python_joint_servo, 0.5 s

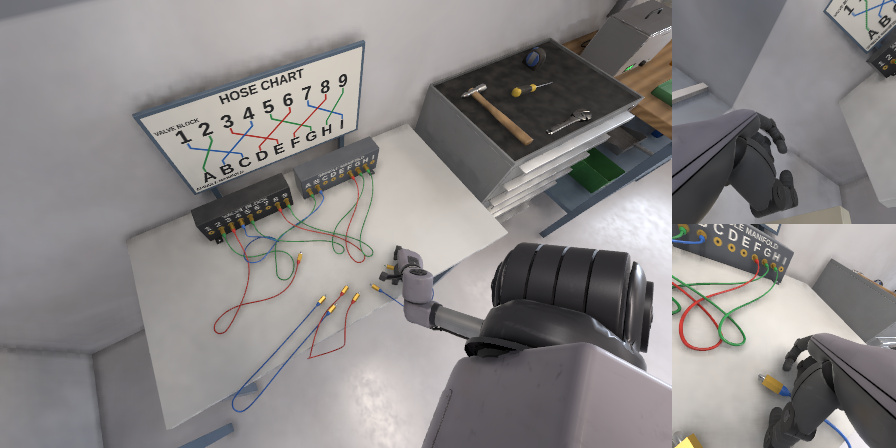R joints -39 12 97 -35 -51 105, 188 -423 -1, 11 4 -99, 28 -96 0, 32, tips 16 13 109, 24 77 109, 5 43 74, -11 40 66, -27 37 59. L joints -25 15 140 0 -50 0, 406 310 296, 48 15 -86, -87 21 -45, 12, tips 16 -28 108, 23 -66 109, 5 -43 74, -11 -40 66, -27 -38 59. Torso joints 601. Base. Head -58 62. Camera 194 -55 896, 25 -40 -88, -85 -52 0
right.servo_j([-0.681, 0.201, 1.692, -0.612, -0.891, 1.840])
right.gripper.move(0.032)
right.move_thumb(0.016, 0.013, 0.109)
right.move_index(0.024, 0.077, 0.109)
right.move_middle(0.005, 0.043, 0.074)
right.move_ring(-0.011, 0.040, 0.066)
right.move_little(-0.027, 0.037, 0.059)
left.servo_j([-0.438, 0.269, 2.443, 0.003, -0.868, 0.004])
left.gripper.move(0.012)
left.move_thumb(0.016, -0.028, 0.108)
left.move_index(0.023, -0.066, 0.109)
left.move_middle(0.005, -0.043, 0.074)
left.move_ring(-0.011, -0.040, 0.066)
left.move_little(-0.027, -0.038, 0.059)
torso.move(0.601)
base.move(0.000, 0.000, 0.000)
head.move(-1.018, 1.083)

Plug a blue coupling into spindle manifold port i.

right.servo_j([-0.757, 0.234, 1.822, -0.578, -0.952, 1.826])
right.gripper.move(0.024)
right.move_thumb(0.016, 0.020, 0.108)
right.move_index(0.024, 0.071, 0.109)
right.move_little(-0.027, 0.038, 0.059)
left.servo_j([-0.439, 0.268, 2.444, 0.003, -0.869, 0.003])
head.move(-1.017, 1.083)
